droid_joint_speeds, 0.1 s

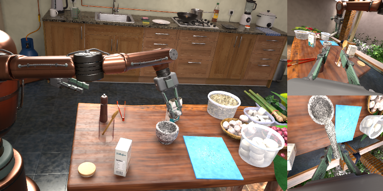R joints 92 74 -84 50 -103 80 -69, 720 -647 248, 14 -46 -88, 90 -32 31, 24. L joints 28 22 -36 114 -124 30 -25, 501 -166 211, 42 -90 -7, -91 -42 -4, 44. Torso joints 284. Camera -106 -1293 873, 61 64 -47, 76 -64 10

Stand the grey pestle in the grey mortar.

[0.04, -0.06, -0.19, 0.10, -0.01, -0.28, -0.46, 1.00, 0.00, 0.01, -0.01, -0.02, 0.02, -0.02, -0.02, 0.68, 0.005]
